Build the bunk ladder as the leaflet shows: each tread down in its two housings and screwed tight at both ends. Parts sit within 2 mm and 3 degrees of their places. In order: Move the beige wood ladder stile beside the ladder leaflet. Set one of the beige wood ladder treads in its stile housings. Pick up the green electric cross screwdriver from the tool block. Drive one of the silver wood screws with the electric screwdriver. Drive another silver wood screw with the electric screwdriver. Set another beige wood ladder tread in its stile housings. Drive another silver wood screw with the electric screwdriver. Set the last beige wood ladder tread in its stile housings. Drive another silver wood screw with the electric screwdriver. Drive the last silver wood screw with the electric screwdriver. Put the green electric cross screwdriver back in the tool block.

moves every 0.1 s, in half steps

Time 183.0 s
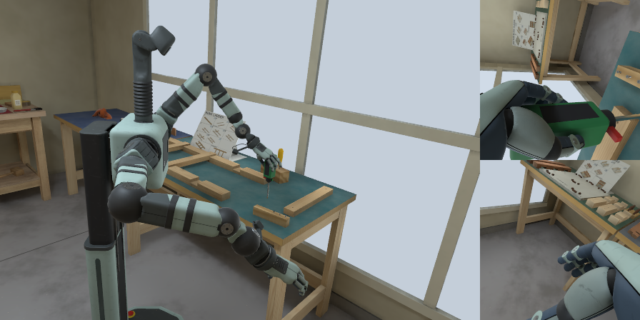C519 R539646434517589543593500464077t513495605i518584605m503584606r489585602e438587423 L543629606539587530431507572036t513479605i521431606m504431607r488407601e464532609

B516480483
B509488490
B504495496
hold
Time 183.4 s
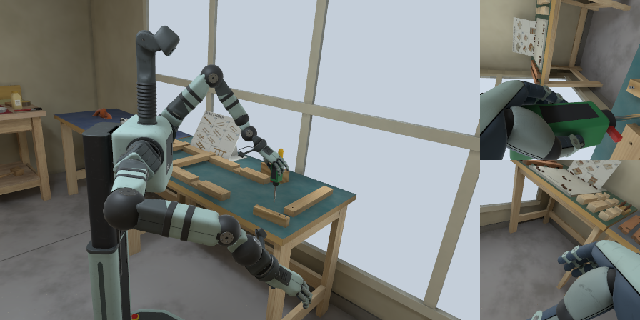C519 R540646426518588543592500461077t513495605i518584605m503584606r489585602e439587416 L547629597540587529433507574036t513479605i521431606m504431607r488407601e471532601

hold
hold
hold
hold
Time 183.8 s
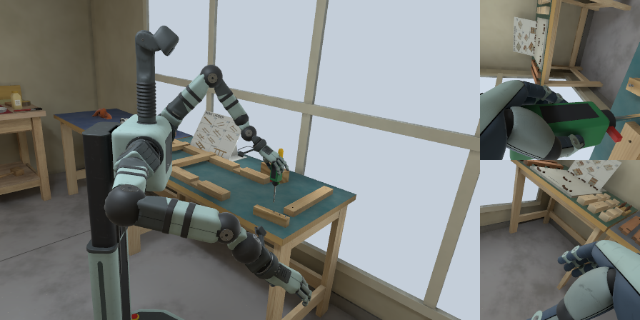C519 R540646427518589543592500462077t513495605i518584605m503584606r489585602e439587417 L547629598540587528433507574036t513479605i521431606m504431607r488407601e472532601

hold
hold
hold
hold
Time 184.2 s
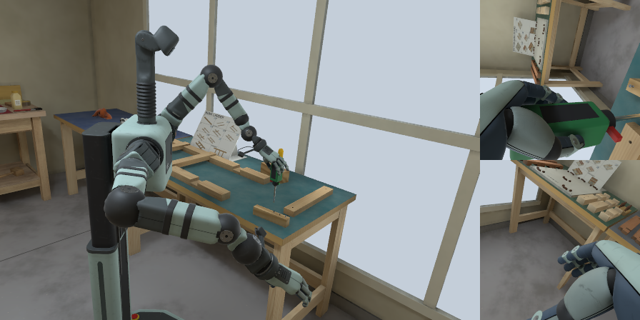C519 R540646427518589543592499462077t513495605i518584605m503584606r489585602e439587417 L547629598540587528433507574036t513479605i521431606m504431607r488407601e472532601

hold
L502502479501508502500
L505506459501516504500
L504516465501514502500
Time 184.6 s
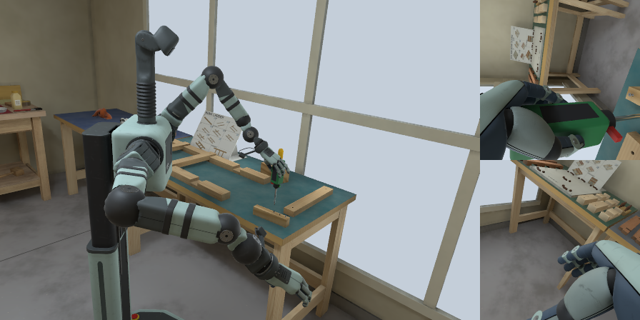C519 R540646427518589543592500461077t513495605i518584605m503584606r489585602e439587417 L548630593541588526438505579036t513479605i521431606m504431607r488407601e473533599

L502520485
L498514499500502500500
L497504503
hold
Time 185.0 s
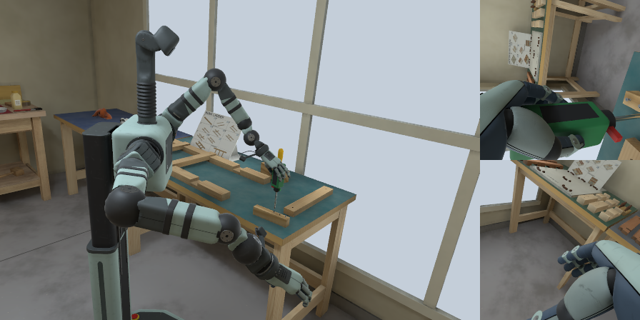C519 R540646427518589543592500461077t513495605i518584605m503584606r489585602e439587417 L549633592541588526440505579036t513479605i521431606m504431607r488407601e475536599

hold
L496500501
L497506503
L497510503
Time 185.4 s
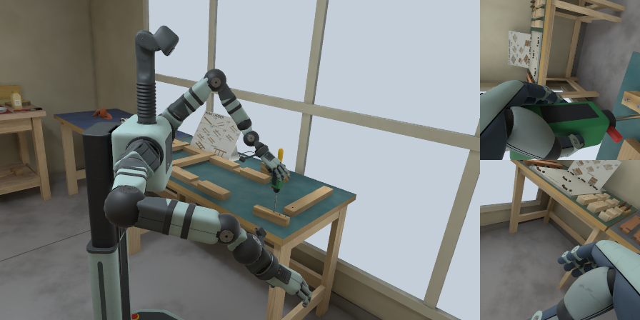C519 R540646427518589543592500461077t513495605i518584605m503584606r489585602e439587417 L549634592541588526440505579036t513479605i521431606m504431607r488407601e476536599

L497508503
hold
L496498501
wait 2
L499498502
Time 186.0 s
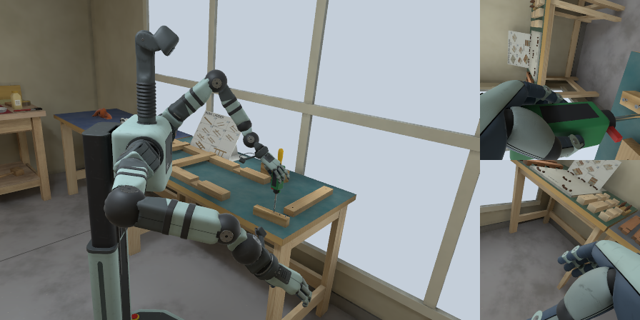C519 R540646427518589543592500461077t513495605i518584605m503585606r489585602e439587417 L549635592541588526439505579036t513479605i521431606m504431607r488407601e476537599

L501502502
L499508502
L497512503
L497512503
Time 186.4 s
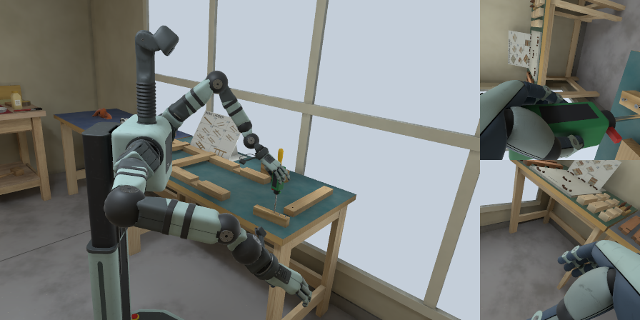C519 R540646427518589543592499461077t513495605i518584605m503584606r489585602e439587417 L549637592541587526440505579036t512479605i521431606m504431607r488407601e477538600

Lt504464484
L497510503500500500500t504464484
Lt503464484
L497502503
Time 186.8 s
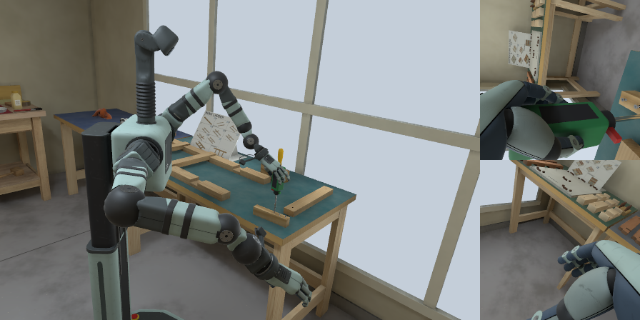C519 R540646427518589543592499462077t513495605i518584605m503584606r489585602e440587417 L549637592542587526439506579036t512479605i521431606m504431607r488406600e478538600

L497498503t502464484
hold
hold
L497498503
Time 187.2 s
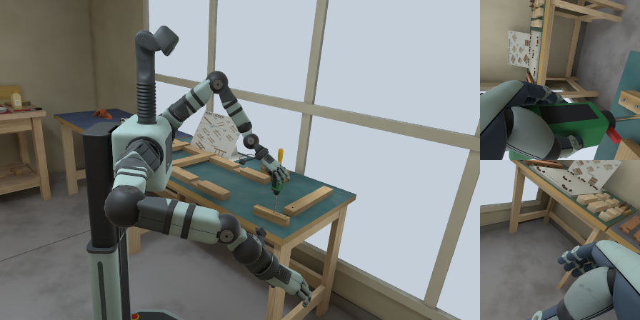C519 R540646427518589543592500461077t513495605i518584605m503585606r489585602e439587417 L549637592541587526440505579036t512479605i521431606m504431607r488406601e478538600

hold
hold
L499498502
hold
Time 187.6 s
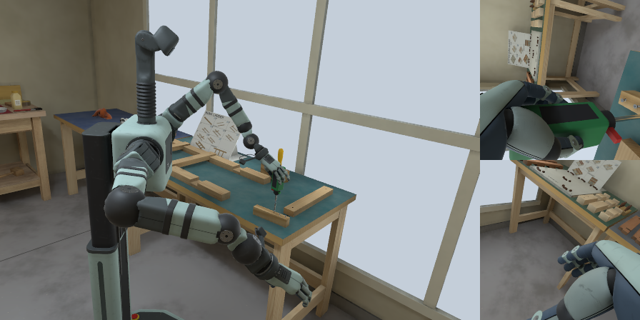C519 R540646427518589543592500461077t513495605i518584605m503584606r489585602e439587417 L549637592541587525440505579036t512479605i521431606m504431607r488406601e478538600

L497498503
L495496504
L494496502
L496496499
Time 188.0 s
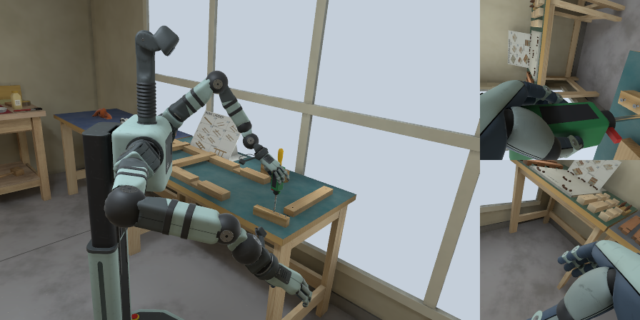C519 R540646427518589543592500461077t513495605i518584605m503584606r489585602e439587417 L549637592541587526439505579036t512479605i521431606m504431607r488407601e477538600

L498494499
L498490501
L499486502
L497482503
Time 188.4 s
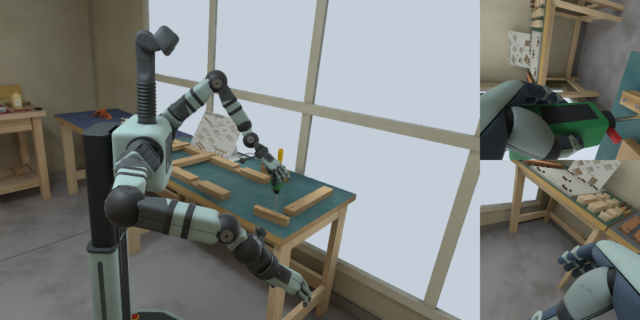C519 R540646427518589543592500461077t513495605i518584605m503584606r489585602e439587417 L549635592541587526440505579036t512479605i521431606m504431607r488407601e477537600

L497472503
L497462503
L496444501
L496432507502498499500
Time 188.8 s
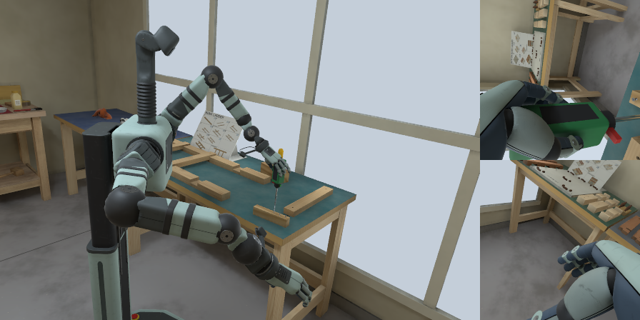C519 R540646427518589543592500462077t513495605i518584605m503584606r489585602e439587417 L549626592541587526440505579036t512479605i521431606m504431607r488407601e472533599

L496442535502492499500
L494464558500486500500
L498482549
L498494521
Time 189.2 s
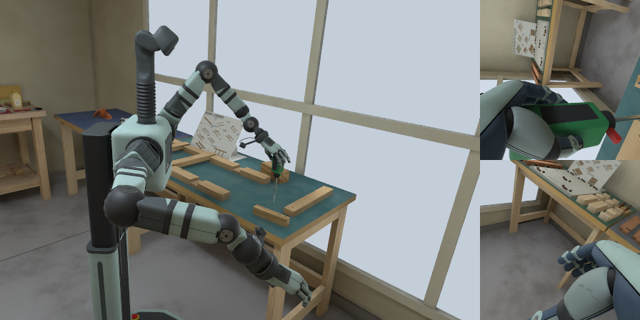C519 R540646427518589543592499462077t513495605i518584605m503584606r489585602e439587417 L548620601540587529434505575036t512479605i521431606m504431607r488407601e467529601

hold
hold
hold
hold
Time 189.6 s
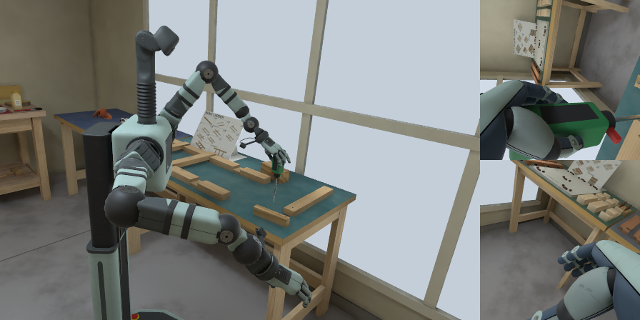C519 R540646427518589543592500461077t513495605i518584605m503584606r489585602e439587417 L548620600540587529434505575036t512479605i521431606m504431607r488407601e467529601

B501502503
B503508510
B507517521
B511527534
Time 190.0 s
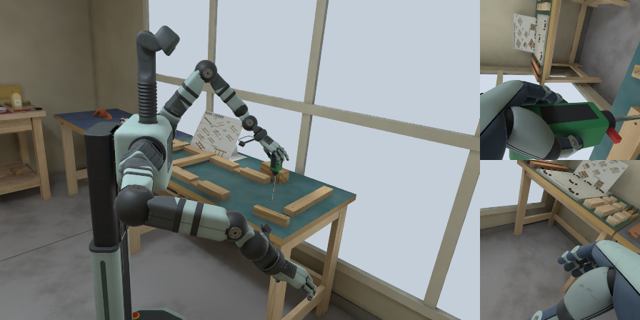C519 R546646436517588544594499465077t513495605i518584605m503584606r489585602e444587421 L547620609538587531431505573036t512479605i521431606m504431607r488407601e466529607

B514536545
B517544555
B519551563
B520556569
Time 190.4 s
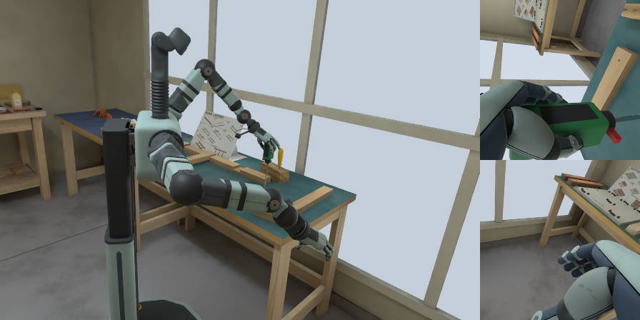C519 R566646474510589545598500479077t513495605i518584605m503584606r489585602e468587446 L542621647533587535422505562036t512479605i521431606m504431607r488407601e462529633

B521561575
B522563578
L494496502 B522565580
B523565581
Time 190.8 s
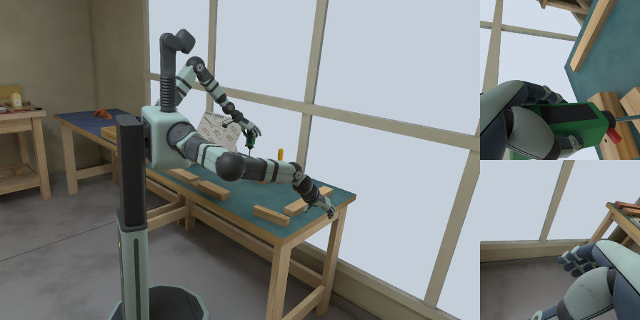C519 R585646547498589546600500504077t513495605i518584605m503585606r489585602e495587489 L519620708524587543409505540036t512479605i521431606m504431607r488407601e447529670

B522563579
B521560576
B520557570
B518551562
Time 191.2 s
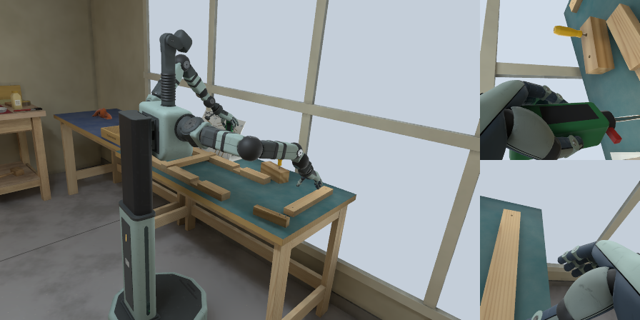C519 R587646611488589545597500526077t513495605i518584605m503584606r489585602e512587535 L488620754514587547402505520036t512479605i521431606m504431607r488407601e425528701

B516543554
B513534544
B511527534
B507518522
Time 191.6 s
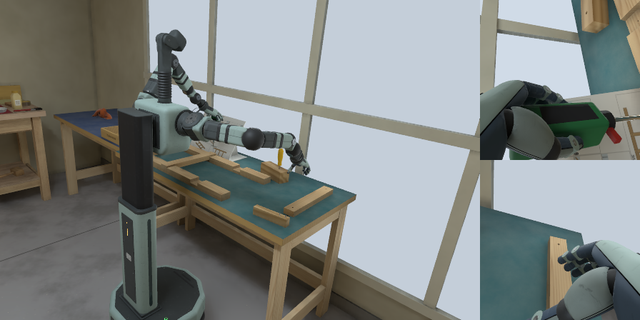C519 R582646646483589543593499537077t513495605i518584605m503584606r489585602e517587566 L466620776508587548400505508036t512479605i521431606m504431607r488407601e409528718

B504508511
hold
hold
hold
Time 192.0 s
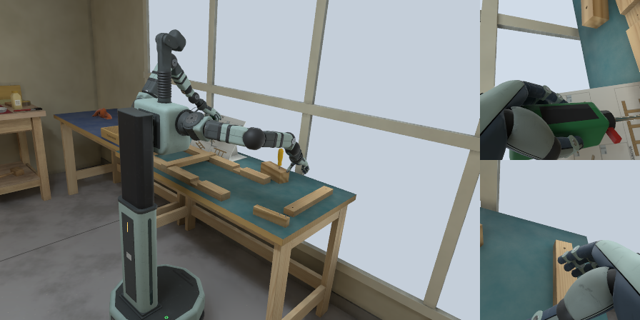C519 R582646649483589543592499538077t513495605i518584605m503584606r489585602e518587570 L464620777508587548400505507036t512479605i521431606m504431607r488407601e406529720

L498498501500498500500
hold
hold
hold
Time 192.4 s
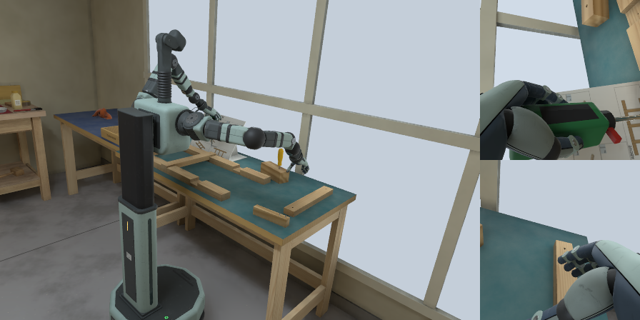C519 R582646649483589543592500538077t513495605i518584605m503584606r489585602e518587570 L465620778507587548400505506036t512479605i521431606m504431607r488407601e407529720

hold
hold
hold
L486510529499492498500
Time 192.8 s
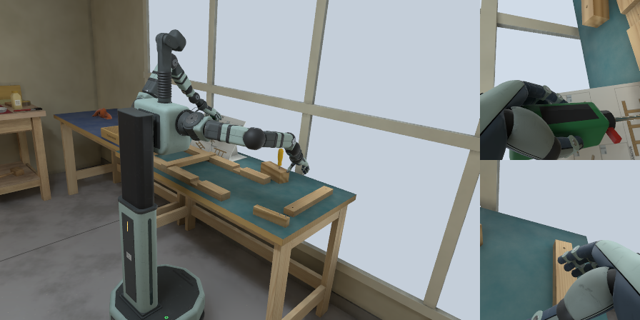C519 R582646648483589543592500538077t513495605i518584605m503585606r489585602e518587570 L465620777507587548400505506036t512479605i521431606m504431607r488407601e407529720

L478520552498486499500
L481518543
L492504517
L496496499
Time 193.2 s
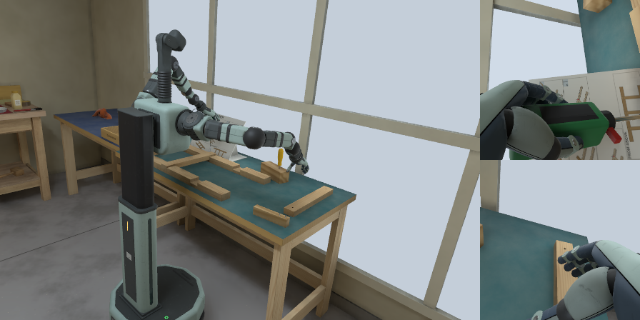C519 R582646649483589543592500538077t513495605i518584605m503585606r489585602e518587570 L462624785504588547400505500036t512479605i521431606m504431607r488407601e407532725

hold
hold
hold
L497502503
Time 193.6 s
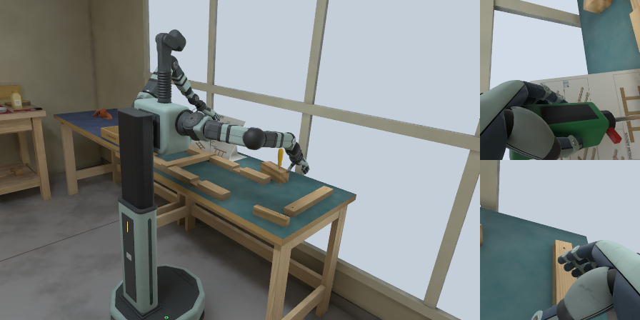C519 R582646649483589543592499538077t513495605i518584605m503584606r489585602e518587570 L462623784504588548400505500036t512479605i521431606m504431607r488407601e407532725

L497506503
L498508499502500499500
L497506497
L497502497
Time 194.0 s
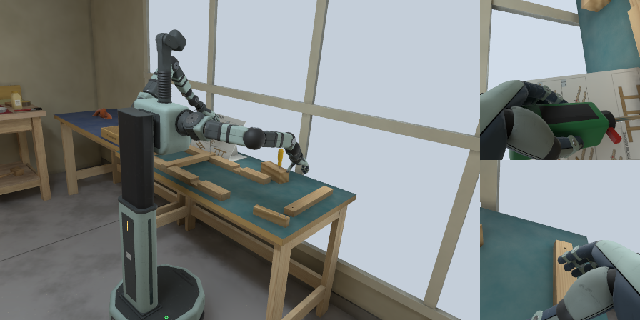C519 R582646649483589543592500538077t513495605i518584605m503584606r489585602e518587570 L462625785504587548400505500036t512479605i521431606m504431607r488407601e408533725

hold
hold
L496500499
L496502499
L495506497
